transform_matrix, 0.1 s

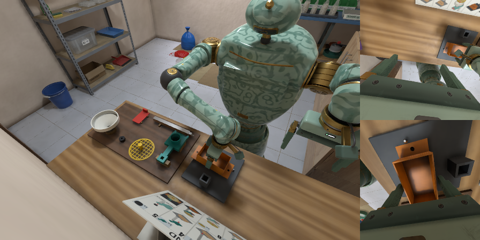R 492 5 64, 0 -14 -99, 100 5 0, 88. L 481 264 301, 0 0 -100, 0 -100 0, 110. Base. Camera 869 161 719, -52 -45 -72, -60 80 -7
right matrix: -0.051 0.999 0.005 0.492 0.989 0.051 -0.135 0.005 -0.136 -0.002 -0.991 0.064; gripper: 0.088
left matrix: 1.000 0.002 -0.003 0.481 0.002 -1.000 -0.001 0.264 -0.003 0.001 -1.000 0.301; gripper: 0.110
base: 0.000 0.000 0.000

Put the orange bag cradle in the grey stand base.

right matrix: -0.051 0.999 0.006 0.493 0.990 0.051 -0.134 0.005 -0.135 0.000 -0.991 0.063
left matrix: 1.000 0.002 -0.003 0.480 0.002 -1.000 -0.001 0.264 -0.003 0.001 -1.000 0.301
